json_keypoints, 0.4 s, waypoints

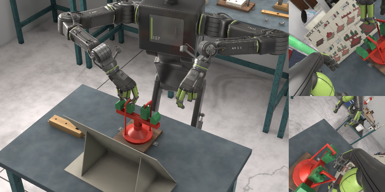R 500 -41 214, 7 0 -100, 14 99 1, 34, tips 15 22 125, 24 70 126, 6 71 126, -10 40 61, -21 39 55. L 456 200 239, 0 1 -100, -94 34 0, 63, tips 15 -8 125, 24 -86 125, 6 -85 126, -10 -40 66, -21 -39 60. Base. Camera 1808 512 1327, -74 -27 -61, -34 94 -1
{"right": {"points": [491.5, -41.6, 333.8, 496.7, -67.7, 213.8, 504.2, -14.6, 214.5], "thumb": [15.0, 22.2, 124.6], "index": [24.1, 70.1, 125.5], "middle": [5.9, 71.5, 125.8], "ring": [-9.6, 40.0, 61.0], "little": [-21.2, 39.0, 55.4]}, "left": {"points": [456.4, 199.5, 359.4, 417.3, 214.6, 239.6, 495.0, 186.4, 239.2], "thumb": [15.0, -7.8, 124.6], "index": [23.6, -85.5, 125.4], "middle": [6.5, -85.3, 125.5], "ring": [-9.7, -40.2, 65.9], "little": [-21.4, -38.8, 59.8]}, "base": [0.0, 0.0, 0.000]}

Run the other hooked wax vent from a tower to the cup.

{"right": {"points": [485.1, -83.9, 387.9, 490.1, -111.5, 267.8, 498.0, -55.4, 268.6], "thumb": [15.3, 20.6, 125.0], "index": [24.0, 72.4, 125.5], "middle": [5.9, 72.9, 125.7], "ring": [-9.6, 39.4, 65.2], "little": [-21.0, 39.0, 59.0]}, "left": {"points": [456.5, 199.8, 359.3, 417.3, 214.8, 239.5, 495.1, 186.6, 239.1], "index": [23.6, -86.2, 125.3], "middle": [6.4, -85.4, 125.6], "little": [-21.6, -38.8, 59.6]}, "base": [0.0, -0.1, 0.000]}
